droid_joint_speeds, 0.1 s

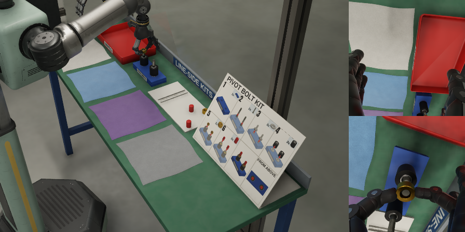R joints 101 -1 -120 57 -69 25 141, 642 -25 103, 0 1 -100, 99 16 0, 22, tips 0 -23 129, 23 81 144, 0 17 130, -23 78 145. L joints 121 36 -127 84 -76 27 -58, 597 303 220, -1 0 -100, 98 -20 -1, 126, tips 0 76 145, 23 -74 147, 0 -74 147, -23 -74 147. Torso joints 742. Base. Camera -494 -1448 1224, 52 56 -64, 73 -68 0

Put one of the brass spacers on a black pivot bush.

[-0.04, 0.00, -0.01, -0.02, 0.02, -0.02, -0.01, 0.94, 0.000, 0.000, 0.000, 0.000, 0.000, 0.000, 0.000, 0.000, 0.000, 0.000, 0.000, 0.000, 0.00, 0.00, 0.00, 0.00, 0.00, 0.00, 0.00, 0.00, 0.000, 0.000, 0.000, 0.000, 0.000, 0.000, 0.000, 0.000, 0.000, 0.000, 0.000, 0.000, 0.000, 0.000, 0.000, 0.00]
